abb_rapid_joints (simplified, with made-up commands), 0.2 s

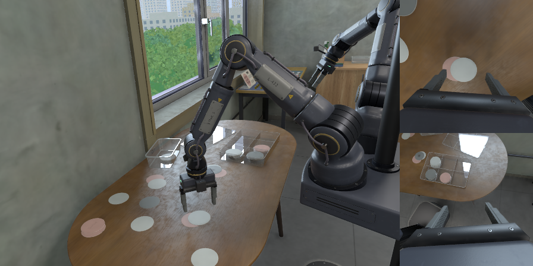R joints 71 9 28 95 14 57 -88, 398 -473 1064, 43 27 -86, 54 -84 0, 88. L joints -3 52 -41 102 28 28 -77, 426 367 802, 0 -1 -100, -49 -87 1, 94. Torso joints 550. Base. Camera -167 956 1398, 65 -67 -37, -73 -68 -6
T_ROB_R: MoveAbsJ [71.5,9.3,27.7,95.4,14.3,56.9,-87.7], v10, fine, tool0;
T_ROB_R: g_MoveTo 88.5;
T_ROB_L: MoveAbsJ [-2.5,51.6,-40.7,102.5,28.1,28.1,-77.3], v10, fine, tool0;
T_ROB_L: g_MoveTo 93.9;
Set_torso [549.6];
Set_base [0.0,0.0,0.0];

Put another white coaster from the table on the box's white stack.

T_ROB_L: MoveAbsJ [0.4,52.6,-39.4,101.4,28.2,27.1,-78.8], v100, fine, tool0;
